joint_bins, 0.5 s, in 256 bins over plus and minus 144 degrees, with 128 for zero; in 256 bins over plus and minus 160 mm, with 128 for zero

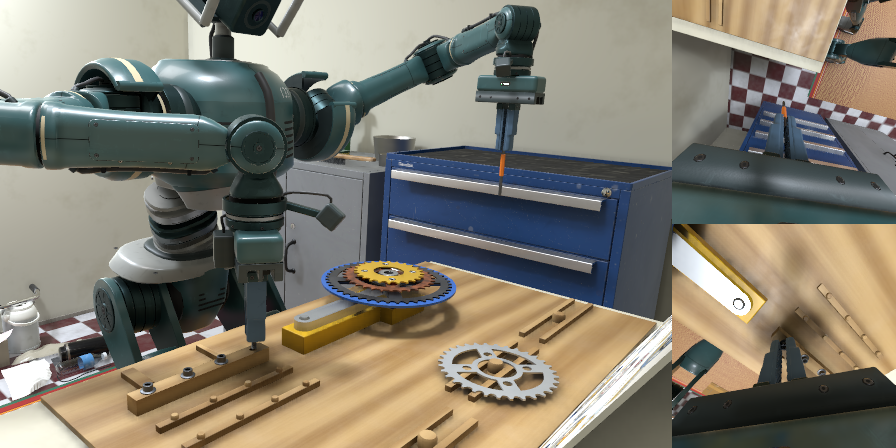R joints 93 60 -94 116 -90 88 0, 408 -249 51, 1 0 -100, 83 -56 1, 8. L joints 144 62 -126 101 116 -99 125, 408 346 233, 0 0 -100, -100 -3 0, 4. Torso joints 317. Base. Camera 875 -647 321, -64 73 -23, 75 67 4

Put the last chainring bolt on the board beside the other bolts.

128 128 128 128 128 128 128 0 128 128 128 128 128 128 128 1 128 128 128 128
